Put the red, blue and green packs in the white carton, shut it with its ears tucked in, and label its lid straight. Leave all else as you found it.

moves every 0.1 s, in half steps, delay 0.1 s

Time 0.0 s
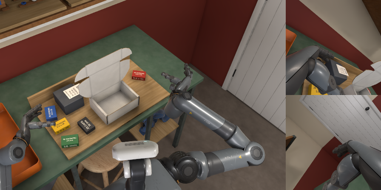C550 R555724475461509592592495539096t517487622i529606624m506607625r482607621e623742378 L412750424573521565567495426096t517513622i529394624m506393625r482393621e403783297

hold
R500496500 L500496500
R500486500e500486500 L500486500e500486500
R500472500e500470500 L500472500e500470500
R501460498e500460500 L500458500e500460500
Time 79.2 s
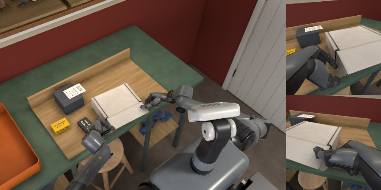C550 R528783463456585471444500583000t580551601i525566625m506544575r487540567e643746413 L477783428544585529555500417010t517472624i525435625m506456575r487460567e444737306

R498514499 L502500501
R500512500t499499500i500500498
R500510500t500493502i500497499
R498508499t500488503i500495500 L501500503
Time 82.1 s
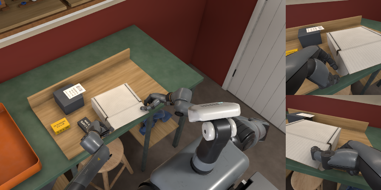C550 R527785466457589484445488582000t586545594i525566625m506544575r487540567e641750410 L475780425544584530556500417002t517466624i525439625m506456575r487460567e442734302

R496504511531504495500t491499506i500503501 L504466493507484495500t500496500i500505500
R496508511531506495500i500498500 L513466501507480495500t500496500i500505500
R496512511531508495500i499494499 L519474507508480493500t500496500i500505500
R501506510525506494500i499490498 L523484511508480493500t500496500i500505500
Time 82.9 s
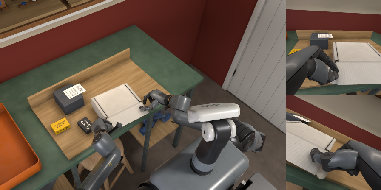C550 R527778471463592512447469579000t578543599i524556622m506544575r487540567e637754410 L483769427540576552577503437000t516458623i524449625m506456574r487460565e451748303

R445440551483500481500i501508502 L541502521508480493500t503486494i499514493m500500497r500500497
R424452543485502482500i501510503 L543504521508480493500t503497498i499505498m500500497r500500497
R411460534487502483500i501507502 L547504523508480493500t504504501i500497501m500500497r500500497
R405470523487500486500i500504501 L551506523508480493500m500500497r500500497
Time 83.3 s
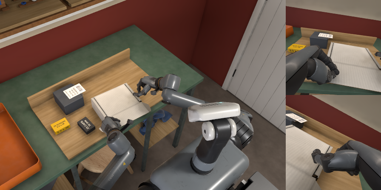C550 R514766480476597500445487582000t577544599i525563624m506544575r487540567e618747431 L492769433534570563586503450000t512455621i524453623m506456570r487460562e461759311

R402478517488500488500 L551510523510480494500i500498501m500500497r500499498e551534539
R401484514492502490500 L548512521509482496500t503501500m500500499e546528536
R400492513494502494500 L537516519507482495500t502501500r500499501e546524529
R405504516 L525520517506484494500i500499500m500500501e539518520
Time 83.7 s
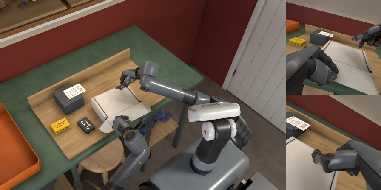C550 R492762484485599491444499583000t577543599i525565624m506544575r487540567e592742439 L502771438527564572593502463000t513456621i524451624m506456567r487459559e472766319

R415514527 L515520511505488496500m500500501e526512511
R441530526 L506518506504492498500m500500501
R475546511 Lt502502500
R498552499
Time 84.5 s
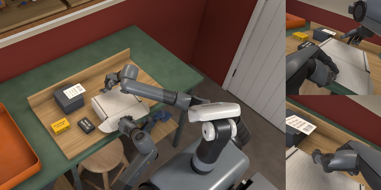C550 R477776487485598490444500583000t577543599i525565624m506544575r487540567e581744437 L505774440522560576596500471000t513457620i524449625m506456568r487458560e476768320

Lt503482491i498520488
Lt506470482i498531477m500500499r500500499
Lt505472483i498527480m500500497r500500497
Lt505485492i499512492
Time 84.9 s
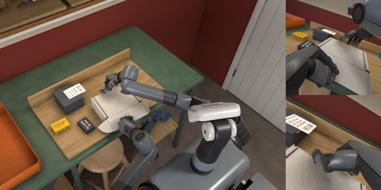C550 R477776487485598491444500583000t577543599i525565624m506544575r487540567e581744437 L505774440523560576596500471000t512447616i523464615m506456568r487459561e476768320

Lt501521508i502476513m500501507r500501507
R501500498 L494510503t501519508i502478512
R503500495 L491520511
R506500494 L491528516500500500500t500519505
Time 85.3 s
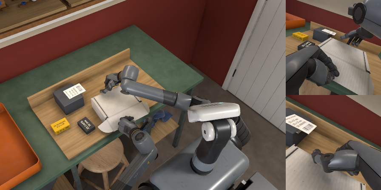C550 R477775487485598491444500583000t577543599i525565624m506544575r487540567e582744437 L504775441522560576596501472000t512454619i523454622m506456574r487460566e476768320

R506502494 L491532516t500518503
R503502495 L488530516498500499500t500510501i500497501
R503502495 L486528520t501501500i500498501
R502502497 L484524523t502497500i500499501
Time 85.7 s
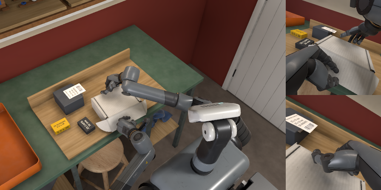C550 R478775485485598491444499583000t577543599i525565624m506544575r487540567e583745437 L502780444522560577596500472004t512473623i524449624m506456575r487460567e477768321

R502502497 L481518524t502495500e494494515
R503500495 L482512522t502496500e491492516
R503500495 L483508520t502496500i500497501
R503502495 L484504519t501497500i500498501
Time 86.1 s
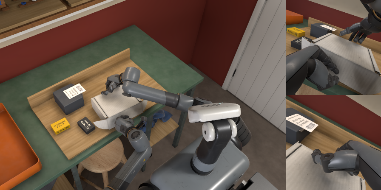C550 R479775484485598491444499583000t577543599i525566625m506544575r487540567e584745436 L500783448522560577596500472000t515468623i524451624m506456574r487460567e476767324

R504502493i500499500e510498503 L484502519t501497500
R504502493i500497500 L486502515t501497501
R502504492i499490498 L489502515t501496501i500498501
Ri499485497 Lt501495500
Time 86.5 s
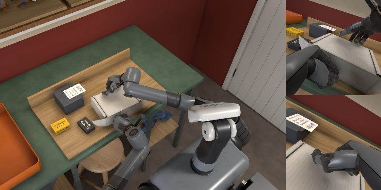C550 R480775483485598491445499583000t577543599i526573626m506544575r487540567e586745437 L498784450522561577596500472000t516465624i524453624m506457574r487460567e476766326

R500506496498498499500 L493502512t501493499
Li500499500m500499501r500500499
Lt502493498i500501500m500499499r500500497
Lt502493498m500499498
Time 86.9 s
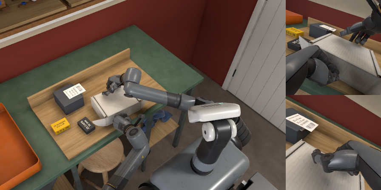C550 R480775483485598491445499583000t577543599i526574626m506544575r487540567e586745437 L498784451521560577596501473000t515463624i523454623m506458573r487460566e477766326

R500506493 L493502512t501494498i500499500m500499498r500500497
R502506489 L492500514m500499498r500500498
R503506488 L492500514t501494498r500499498
R504506486 L491502516i500497501
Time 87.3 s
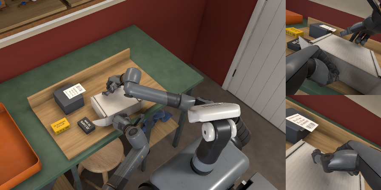C550 R480775483485598492445499583000t577543599i526576626m506544575r487540567e586745437 L497784451521560577596500473000t515464624i523455622m506457569r487460563e476766326

L490502517m500499500
R502506489 Lt501494498r500500499
Li500495502
hold
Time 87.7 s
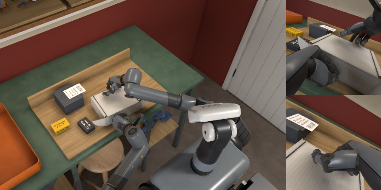C550 R481775482485598492445499584002t577543599i527580627m506544575r487540567e587746437 L497784452521560577596500473000t514465624i523456622m506457567r487459561e476766326

hold
Lt502495499
hold
hold
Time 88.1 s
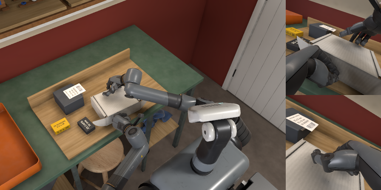C550 R481775482485598492445499584002t577543599i527580627m506544575r487540567e587746437 L497784452521560577596500473000t514465624i523456622m506457567r487459561e476766326

Lt501495498i500494502
hold
L495500513
hold
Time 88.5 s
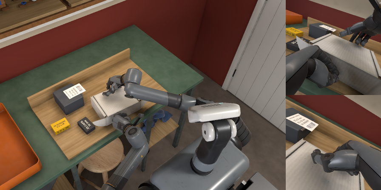C550 R481775482485598492445499584002t577543599i527580627m506544575r487540567e587746437 L497784452521560577596500473000t514465623i523456622m506457567r487459561e476766326

hold
R503506488 L491500516i500493502
R504506486 L490500517t501496499
R505508484 L489500519
R503508483 L489500519
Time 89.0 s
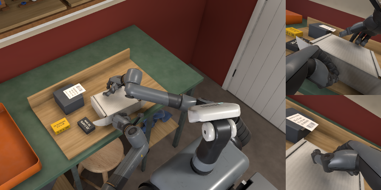C550 R481775482485598492445498584004t577543599i527585627m506544575r487540567e587746436 L497784452521560577596501473000t513465623i523457621m506457567r487459561e477766327

hold
R502508485 Li501492503
hold
Lt501496499
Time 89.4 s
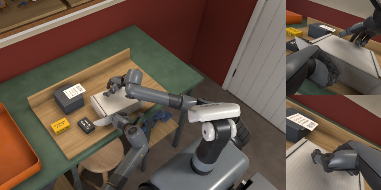C550 R482775482485598492446498584006t577543599i527588626m506544575r487540567e588746436 L496784453521560577596501473000t513465623i523457621m506457567r487459561e477766327

Li501491503
hold
L489500515
hold
R497508494 L491500511t501498499i501489504
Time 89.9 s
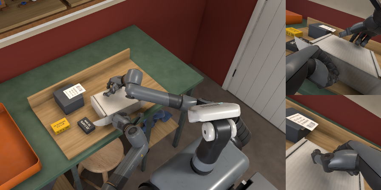C550 R482775482485598492446498584006t577543599i527588626m506544575r487540567e588746436 L497784453521560577596501473000t513465623i523457620m506457567r487459561e477766327

R486508508 L496500502t501503500i502483505m500499504r500500502
R478506522 L504500493t500510500i502476505m500499504r500501505e491496495
R475506527 L507500483t500512500i502474504m500500506r500501505
R478494529 L512498475t501508500i502477503
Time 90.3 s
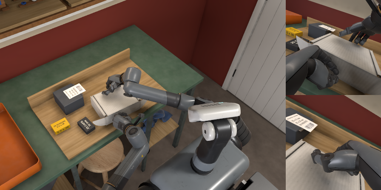C550 R479775486485598491445499583000t577543599i526569626m506544575r487540567e583744437 L498784451522560577596501472002t513471623i524447623m506456571r487460564e476766326

R486470524 L524492470i502483502m500500503
R503448515 L531480467500502500500t502500500
R525442505 L528468468500504500500t501499501i500496501e495502485
R546452492i500499500 L514458471495508501500i500501500e483494490
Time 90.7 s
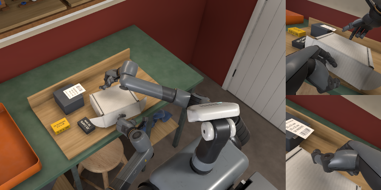C550 R477768490485598490444500583000t577544599i525558623m506544575r487540567e582740440 L503781444523560577596500472018t515476623i526427625m506456575r487460566e477768322

R565472480499500502500 L494448475491514504500t501498501i499506500e470486492
R574492469495500504500 L475448479488520505500t501498500i499506500e453476489
R578504465491500511500 L463458481485526505500e441466482
R578508465488500516500 L457468479485530505500i500503500e436458474
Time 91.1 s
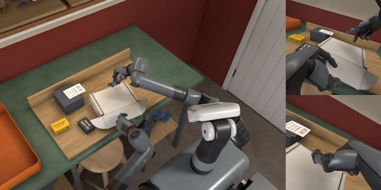C550 R492763485482598489444499583000t577544599i524557623m506544575r487540567e599744438 L501771439530566569592500460013t516474624i525432626m506456575r487460566e468763319

R580508466488500516500 L454476476486532508500
R583508469488500516500 L451484474488532509500t501499500i500502499
R583508472486500515500 L448488474488532509500
R582510474487500514500 L445494475488532509500
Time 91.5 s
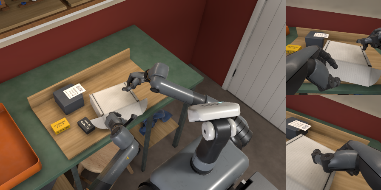C550 R509764478470593481445499583000t577544599i524557623m506544575r487540567e619749429 L491766433540575553579501439011t516473624i525435625m506456575r487460566e454752311

R581512476490500513500 L440502476488532509500
R577516475491498511500 L437512482489530510500e453430470
R566520474491498511500 L435520485491526511500
R550524478492500509500 L442522489492520509500
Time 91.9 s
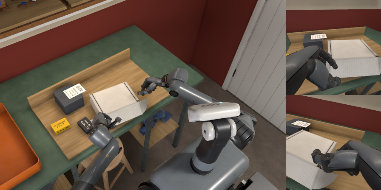C550 R527767472461588475444499583000t577544599i524557623m506544575r487540567e636750417 L478768428544582536563500422010t517473624i525435625m506456575r487460566e444737304

R528526484493500508500 L456520495494514506500
R511522490494500506500 L473512498498510503500
hold
L497502498
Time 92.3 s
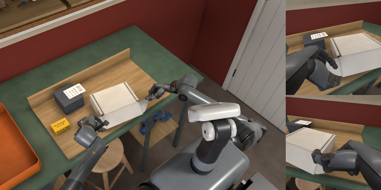C550 R532772469456585471444500583000t577544599i524557623m506544575r487540567e640751411 L470772426544585529554500416010t517473624i525435625m506456575r487460566e442733303

hold
hold
L502500501
Lt500503500i500497500
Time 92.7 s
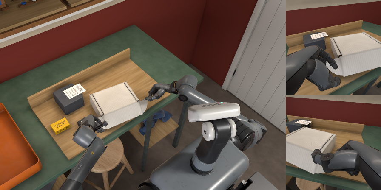C550 R532772469456585471444500583000t577544599i524557623m506544575r487540567e639751411 L470772426544585529554500416010t517473624i525435625m506456575r487460566e442733302

R493494500500502500500 L511498493508496510500t500508500i501491500
R484486500501502498500 L523496484519494518500t500514500i501486500
R477480500502502497500 L531498486525494521500t500516500i501484500
R472480500 L536504498524494523500
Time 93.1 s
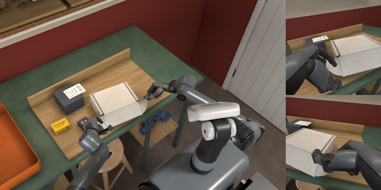C550 R529769469457586472446500584000t577544599i524557623m506544575r487540567e637751414 L474771424533585540556516419029t517485624i526422625m506456575r487460566e446740298

R470482503502500497500 L540508512524494523500
R467486504502498497500 L542510520525492524500
R466488506504496498500 L544514523525492524500e561568510
R465492505504494498500 L548514525526494522500e563562516
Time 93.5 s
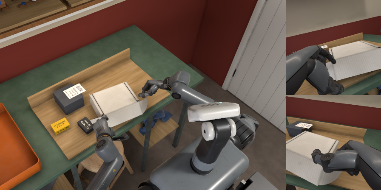C550 R522766470459587473444500583000t577544599i524557623m506544575r487540567e631751419 L482773429515581557556541427038t517491624i527416625m506456575r487460566e458755299

R465494505502492497500 L552514526526494522500e567560516
R465496505502490497500 L552514526525494524500
R466498506504490498500 L555512525525494524500
R466500506504490498500 L553512524524494523500e557532522
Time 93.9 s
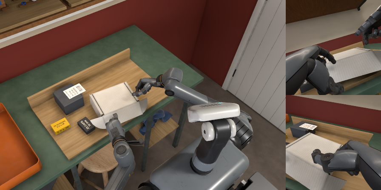C550 R514765471463589472438500579000t577544599i524557623m506544575r487540567e624750425 L493776435498570572550563440038t517491624i527416625m506456575r487460566e473767303

R469502505502492497500 L552512521524492523500e542522527
R475506504502494497500 L551512520525494524500
R483510502501494498500 L547512518525494524500
R490512501 L543512518525494524500
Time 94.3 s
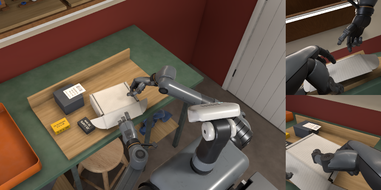C550 R508766472467590471434500575000t577544599i524557623m506544575r487540567e619749429 L503778440483553583540581456038t517491624i527416625m506456575r487460566e481771310

R495514501 L536510518525494524500
R498516499 L526512522524494523500
R503516499 L514514524523494520500
R504514500 L502512524521496519500
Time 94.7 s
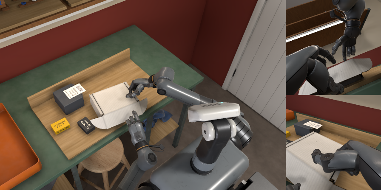C550 R508770472467590471434500575000t577544599i524557623m506544575r487540567e619750428 L509780445471533590526593475038t517491624i527416625m506456575r487460566e484771321

R503508499 L498508515512498512500
R503508499
L500500500500500500500
hold
L499500502
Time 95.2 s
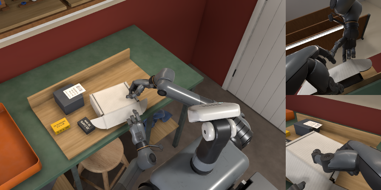C550 R508770472466590471434499575000t577544599i524557623m506544575r487540567e619750428 L509781447468526591521596480038t517491624i527416625m506456575r487460566e485770325

L497500512
L493498524
L493498528
L495498525
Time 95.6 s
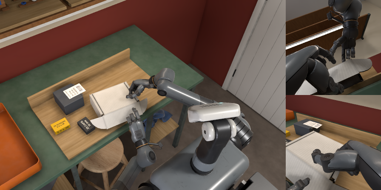C550 R508770472466590471434499575000t577544599i524557623m506544575r487540567e619750428 L508780451468526591521596480038t517491624i527416625m506456575r487460566e485769328

L497490512
L502484501
L505480491
L507474488
